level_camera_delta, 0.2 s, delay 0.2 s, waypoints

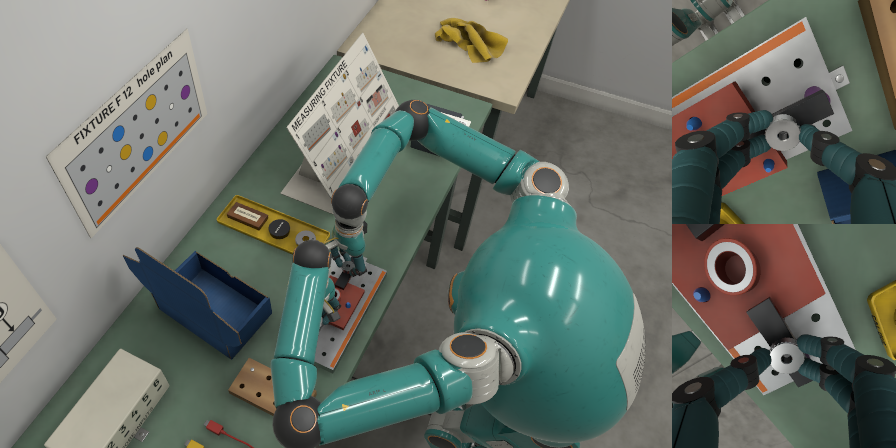R 21 1190 796, 0 100 0, -58 0 82, 20, tips 0 -19 145, 12 19 146, -12 19 146. L -53 1192 655, 0 100 -1, -85 -1 -53, 21, tips 0 20 145, 12 -17 147, -12 -18 146. Base. Camera 1272, -1 79 61, 100 1 0

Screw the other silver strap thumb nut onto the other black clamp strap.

R500501500500552500485t500511495i500491497m500491496 L500501501500553500485t500488496i500508497m500509497 B500500500
